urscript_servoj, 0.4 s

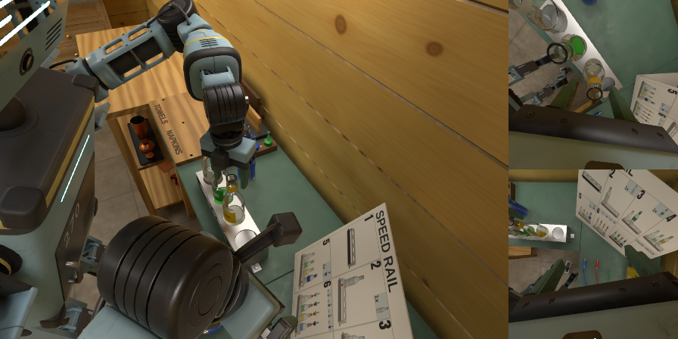R joints 125 63 -71 117 -78 91 -159, 451 -262 1187, 34 25 -91, 60 -80 0, 110. L joints 133 21 -102 104 109 -82 138, 432 50 1064, 1 0 -100, 85 -52 1, 61. Torso joints 453. Base. Camera 429 -407 1578, 9 68 -73, 99 -12 1
servoj([2.1742, 1.1056, -1.2398, 2.0438, -1.3689, 1.5879, -2.7805]) # right
rq_move(0) # right
servoj([2.3252, 0.3721, -1.7762, 1.8229, 1.9030, -1.4269, 2.4084]) # left
rq_move(115) # left
set_torso([0.453])
set_base([0.000, 0.000, 0.0000])

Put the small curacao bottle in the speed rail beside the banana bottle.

servoj([2.1787, 1.1043, -1.2373, 2.0429, -1.3670, 1.5914, -2.7793]) # right
servoj([2.4100, 0.5789, -1.8226, 1.8428, 1.9428, -1.4828, 2.6027]) # left
set_torso([0.452])
set_base([0.000, 0.000, 0.0001])
